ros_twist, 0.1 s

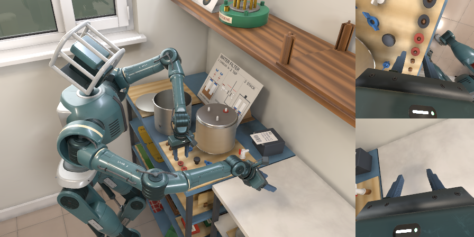R 755 -182 134, 72 25 -64, 33 -94 0, 60. L 399 21 68, 0 0 -100, -88 -48 -1, 44. Base. Camera 452 -1111 1108, -5 81 -59, 100 6 0

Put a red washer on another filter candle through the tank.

right_twist: {linear: {x: 0.000, y: 0.000, z: 0.000}, angular: {x: 0.00, y: 0.00, z: 0.00}}
right_gripper: {position: 0.060}
left_twist: {linear: {x: -0.005, y: 0.000, z: -0.077}, angular: {x: 0.00, y: 0.00, z: -0.04}}
left_gripper: {position: 0.040}
cmd_vel: {linear: {x: 0.000, y: 0.000}, angular: {z: 0.00}}
